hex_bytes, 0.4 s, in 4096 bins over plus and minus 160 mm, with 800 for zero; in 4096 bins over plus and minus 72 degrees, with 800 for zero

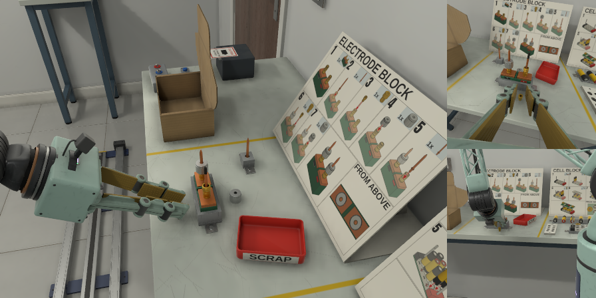R -105 526 491, 79 56 24, 29 0 -96, 26. Camera 574, -1 62 78, 100 1 0

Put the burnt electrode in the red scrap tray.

B538557838578087C8DAA
